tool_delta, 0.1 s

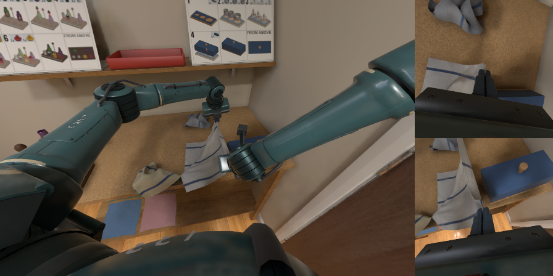R 93 381 309, 6 77 63, 99 -13 7, 2. L 46 382 572, 11 91 39, 98 -17 12, 2. Base. Head 19 41. Camera 576, 0 66 75, 100 0 0

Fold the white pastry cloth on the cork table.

R490496514498501500498 L493499516498501502498 B500500500
